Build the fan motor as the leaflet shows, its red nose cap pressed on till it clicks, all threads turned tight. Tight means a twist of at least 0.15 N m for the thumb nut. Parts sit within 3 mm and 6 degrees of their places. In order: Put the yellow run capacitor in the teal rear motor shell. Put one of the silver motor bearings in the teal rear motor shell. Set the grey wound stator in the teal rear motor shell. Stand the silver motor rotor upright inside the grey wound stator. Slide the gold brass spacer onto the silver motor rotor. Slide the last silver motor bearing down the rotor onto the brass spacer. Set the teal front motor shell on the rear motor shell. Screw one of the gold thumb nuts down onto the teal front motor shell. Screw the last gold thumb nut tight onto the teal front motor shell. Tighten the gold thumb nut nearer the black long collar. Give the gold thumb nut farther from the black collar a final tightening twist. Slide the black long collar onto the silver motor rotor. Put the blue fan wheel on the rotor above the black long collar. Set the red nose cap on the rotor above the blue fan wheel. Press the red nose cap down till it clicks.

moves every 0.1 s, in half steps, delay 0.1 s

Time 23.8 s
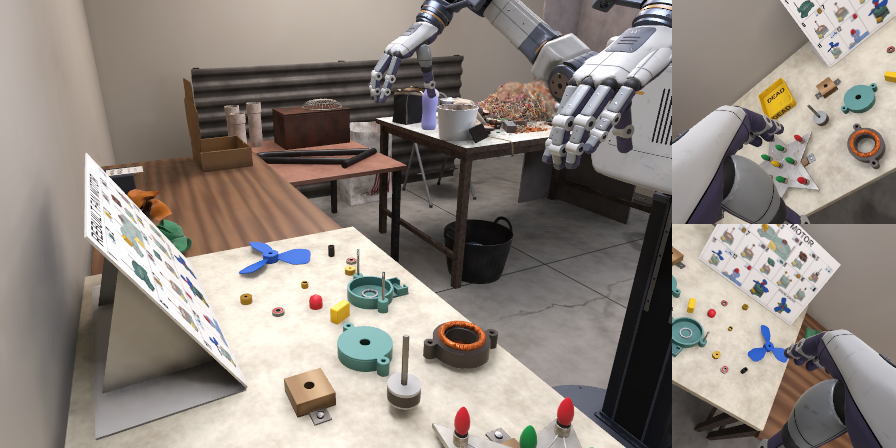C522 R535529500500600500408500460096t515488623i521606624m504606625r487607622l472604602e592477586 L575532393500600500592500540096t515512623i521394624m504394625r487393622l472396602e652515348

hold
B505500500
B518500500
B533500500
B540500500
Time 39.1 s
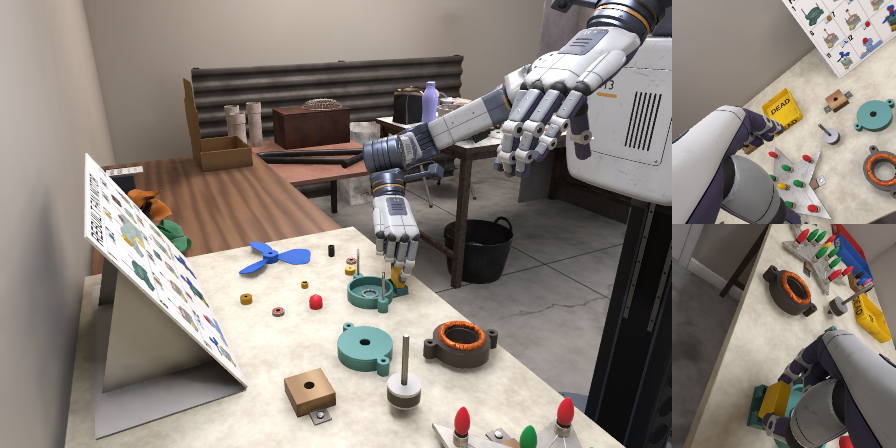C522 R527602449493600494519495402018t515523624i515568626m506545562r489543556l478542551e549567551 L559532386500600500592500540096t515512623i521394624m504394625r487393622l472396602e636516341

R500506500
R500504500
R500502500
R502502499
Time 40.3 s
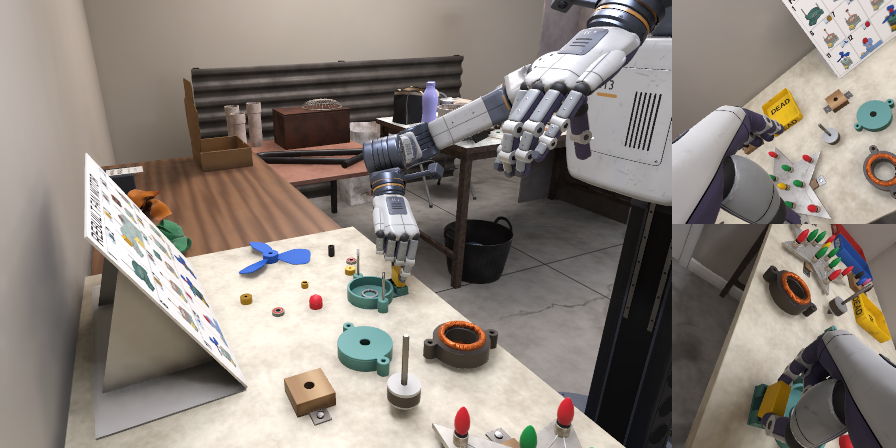C522 R527601449493600494519495402018t516523624i515567626m506545562r489543556l478542551e549567552 L559532386500600500592500540096t515512623i521394624m504394625r487393622l472396602e636516341

R500506500
R500508500
hold
R502506499
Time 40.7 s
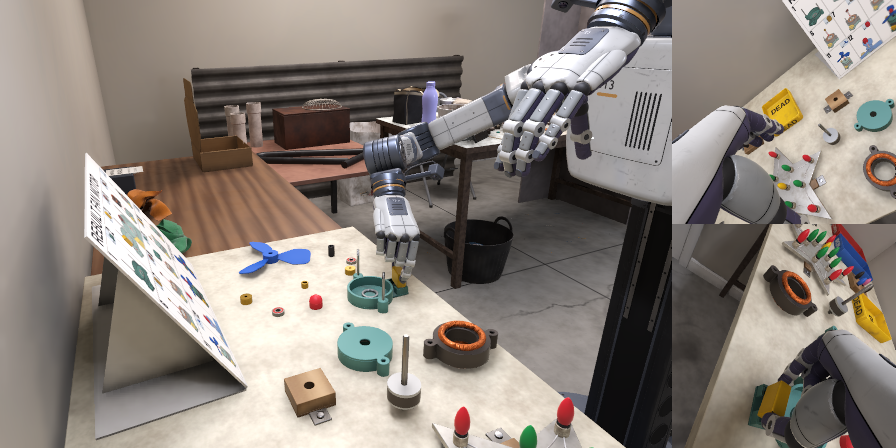C522 R527602449493600493519495402018t516523624i515568626m506545562r489543556l478542551e549567552 L559531386500600500592500540096t515512623i521394624m504394625r487393622l472396602e636515341

R502502499
hold
R499504498
R500506500
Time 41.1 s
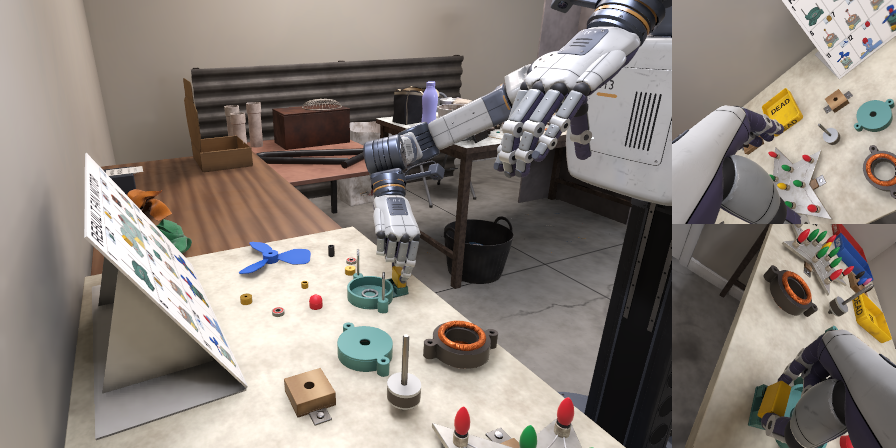C522 R527602449493600494519495402018t516523624i515568626m506545562r489543556l478542551e549567552 L559532386500600500592500540096t515512623i521394624m504394625r487393622l472396602e636516341

R500506500
R500508500
R500506497
R500504497
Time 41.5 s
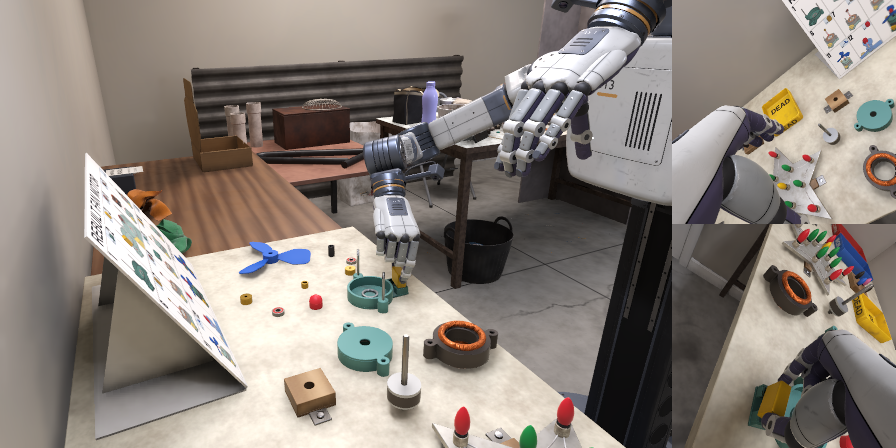C522 R527602449493600494519495402018t516523624i515568626m506545562r489543556l478542551e549567552 L559531386500600500592500540096t515512623i521394624m504394625r487393622l472396602e636516341

R499504498
hold
R498506501
hold
R498508501
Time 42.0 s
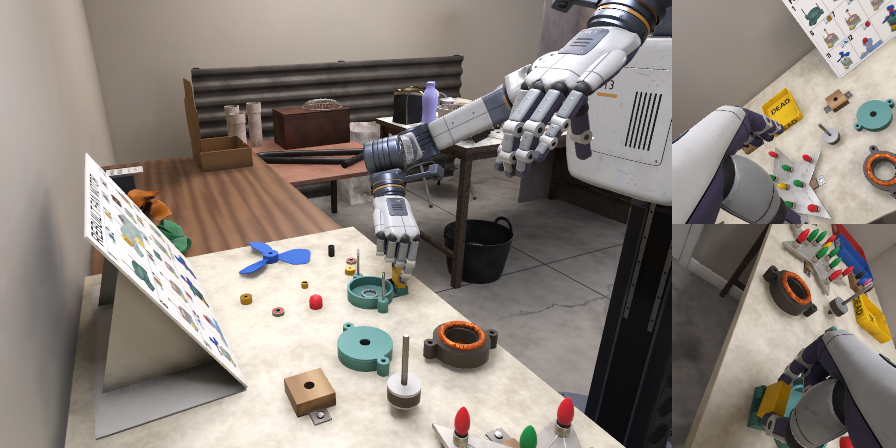C522 R527602449493600494519495402018t516523624i515568626m506545562r489543556l478542551e549567551 L559531386500600500592500540096t515512623i521394624m504394625r487393622l472396602e636516341

R497506500
R496504498
R497504500
R498506501
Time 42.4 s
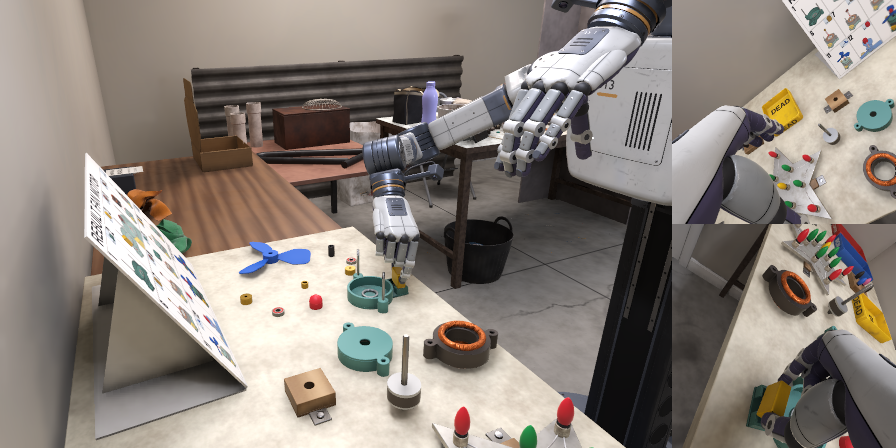C522 R527602449493600494519495402018t516523624i515568626m506545562r489543556l478542551e549567551 L559531386500600500592500540096t515512623i521394624m504394625r487393622l472396602e636516341

hold
R498508501
hold
R498506501
R497504503
R494504502
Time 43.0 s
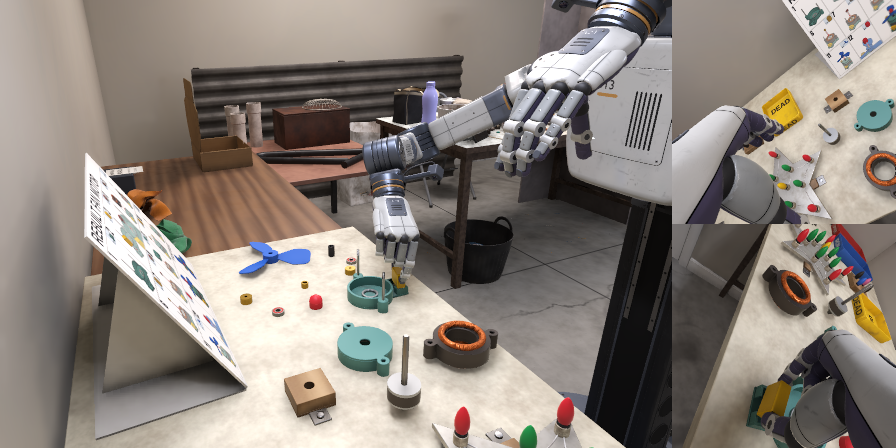C522 R527602449493600493519495402018t516523624i515568626m506545562r489543556l478542551e549567551 L559531386500600500592500540096t515512623i521394624m504394625r487393622l472396602e636516341

R495502504t501529491
R497500505
R498502504
R503500503
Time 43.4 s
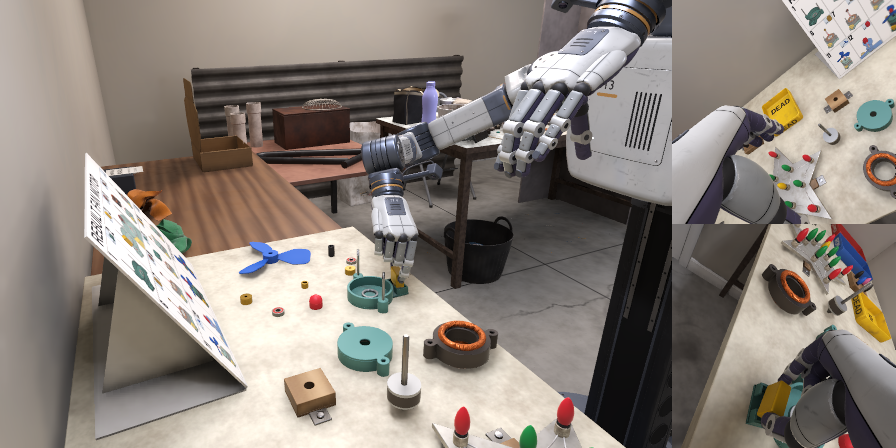C522 R526602449493600494519495402018t516523624i515568626m506545562r489543556l478542551e549567551 L559532386500600500592500540096t515512623i521394624m504394625r487393622l472396602e636516341

hold
R503502500
R502504499
hold
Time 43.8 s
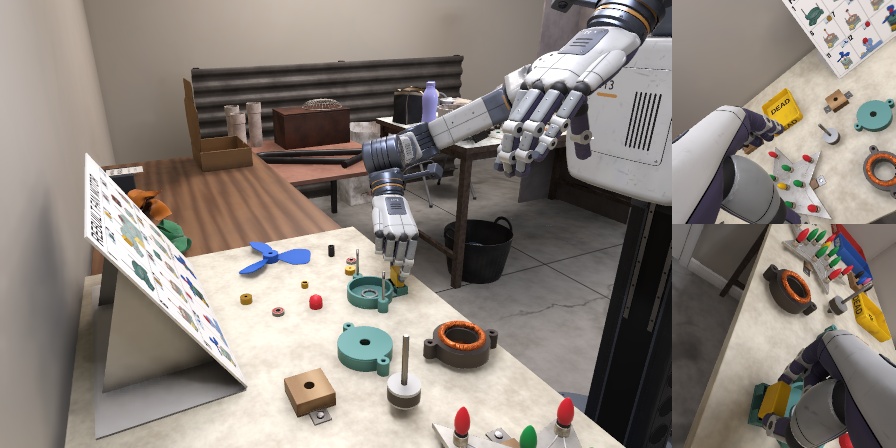C522 R527602450493600494519495402018t515523624i515568626m506545562r489543556l478542551e549567552 L559532386500600500592500540096t515512623i521394624m504394625r487393622l472396602e636516341

R500504497
R499506498
R500504500
R504502502
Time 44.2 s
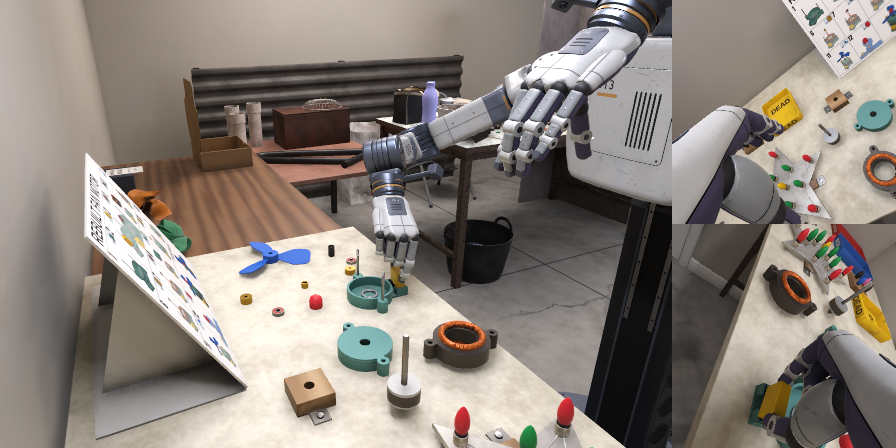C522 R527602449493600494519495402018t514523624i515568626m506545562r489543556l478542551e549567552 L559531386500600500592500540096t515512623i521394624m504394625r487393622l472396602e636516341

hold
R501502502
R503500500
Rt505529491
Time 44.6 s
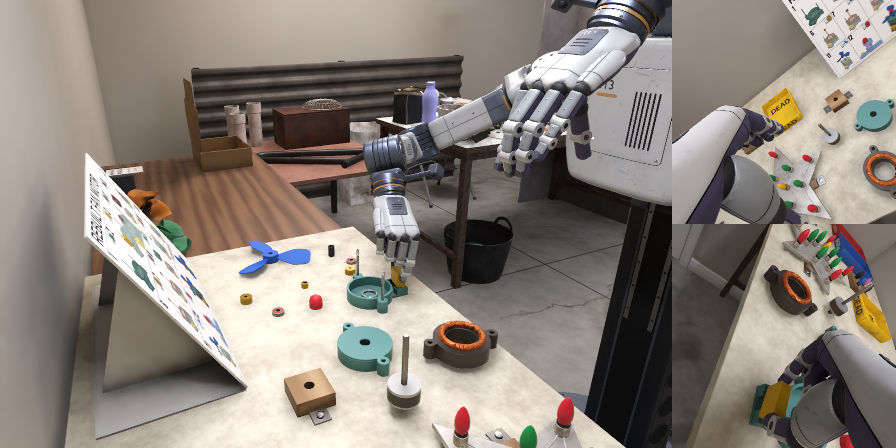C522 R527602450493600494519495402018t514523624i515568626m506545562r489543556l478542551e549567552 L559532386500600500592500540096t515512623i521394624m504394625r487393622l472396602e636516341

R503498497
R502498496
R500500494
R499504498
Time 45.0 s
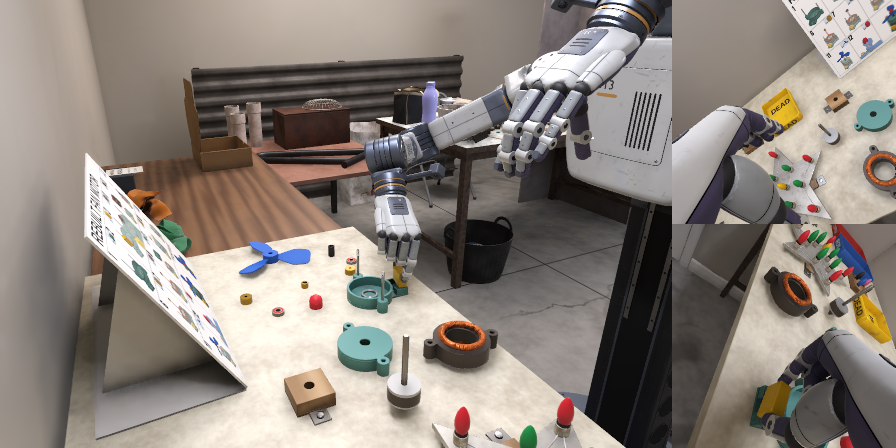C522 R528601449493600494519495402018t516523624i515567626m506545562r489543556l478542551e549567552 L559532386500600500592500540096t515512623i521394624m504394625r487393622l472396602e636516341

R500504500
R500506500
R498508501
R500506503
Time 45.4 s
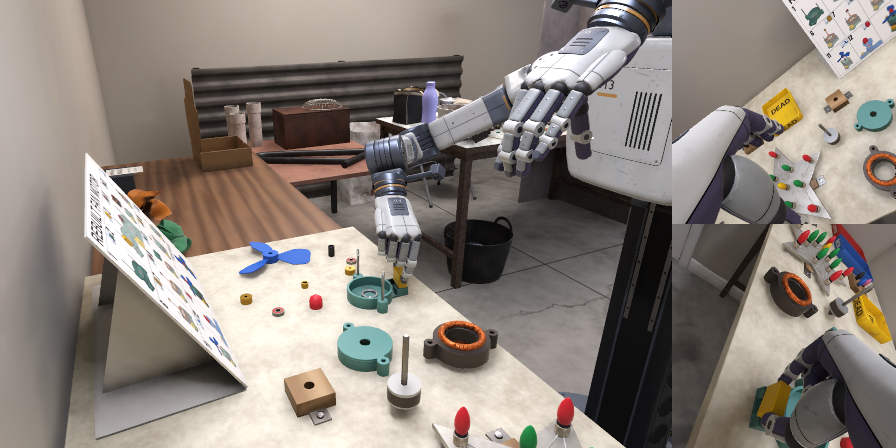C522 R528602449493600493519495402018t516523624i515567626m506545562r489543556l478542551e549567551 L559531386500600500592500540096t515512623i521394624m504394625r487393622l472396602e636515341

hold
R498502501
R497502500
R499502498t502529491
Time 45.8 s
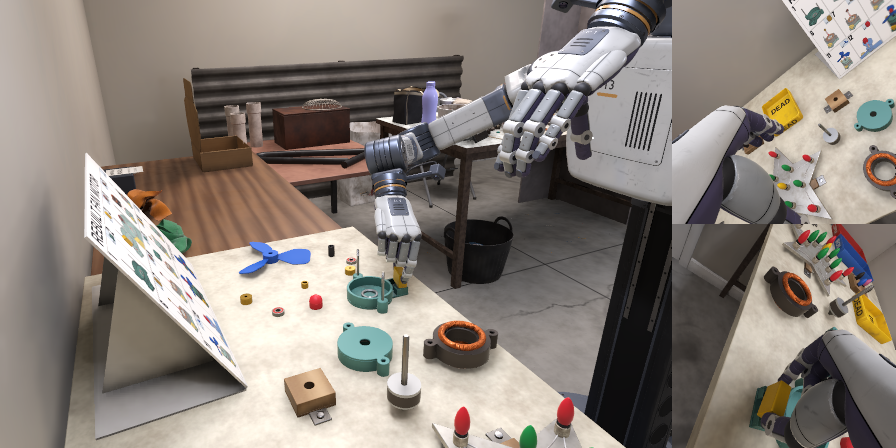C522 R528602449493600494519495402018t516523624i515567626m506545562r489543556l478542551e549567551 L559532386500600500592500540096t515512623i521394624m504394625r487393622l472396602e636516341

R499500496
hold
R499504498
hold
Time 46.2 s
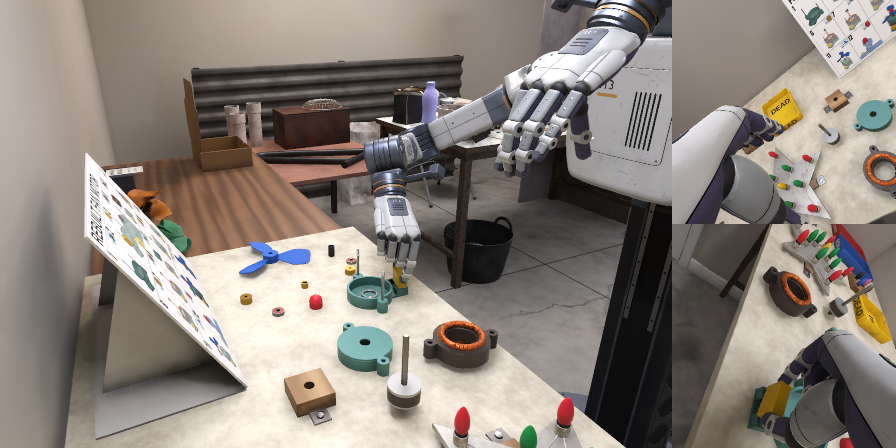C522 R528602448493600494519495402018t516523624i515567626m506545562r489543556l478542551e549567551 L559532386500600500592500540096t515512623i521394624m504394625r487393622l472396602e636516341

hold
R498506501
R498504501
R497502500
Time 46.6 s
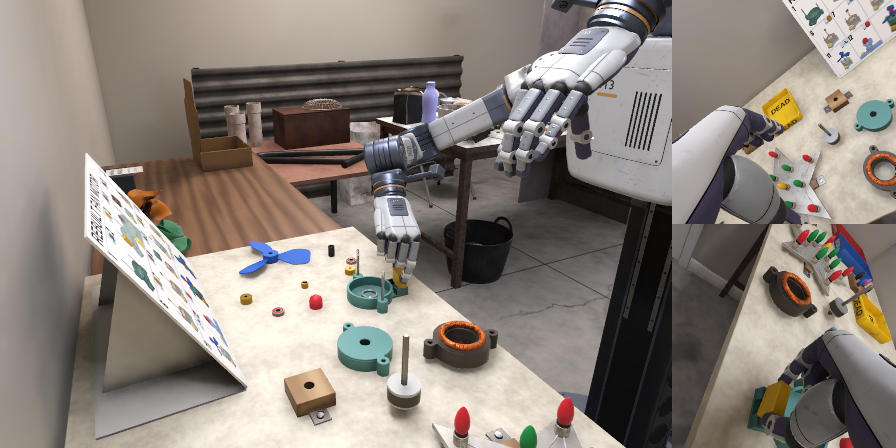C522 R527602448493600493519495402018t516523624i515567626m506545562r489543556l478542551e549567551 L559531386500600500592500540096t515512623i521394624m504394625r487393622l472396602e636516341

hold
R494500500
hold
R496502501
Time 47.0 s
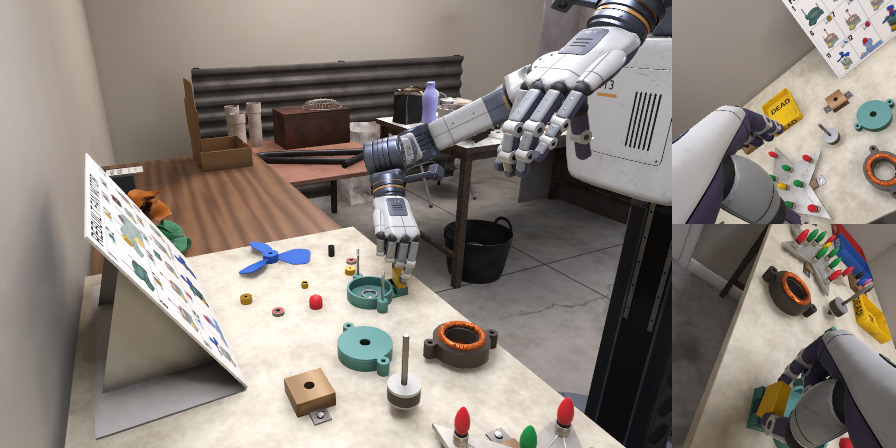C522 R527602448493600494519495402018t516523624i515567626m506545562r489543556l478542551e549567551 L559532386500600500592500540096t515512623i521394624m504394625r487393622l472396602e636516341

hold
R498504501t501529491
R501506502
hold
